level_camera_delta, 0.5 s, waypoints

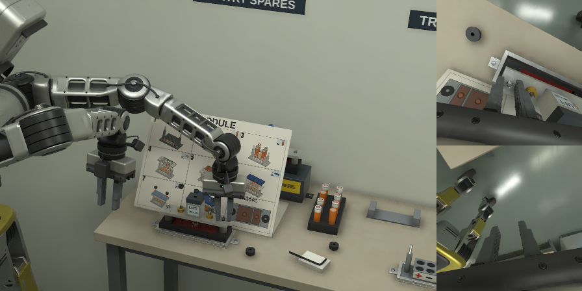R -244 882 1390, -8 98 -15, 88 0 -47, 32. L 40 1003 1524, 0 100 0, -99 0 14, 19. Base. Camera 1078, 1 46 89, 100 -3 0

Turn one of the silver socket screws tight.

R500500500500500500500 L499501500500397501481 B500500500
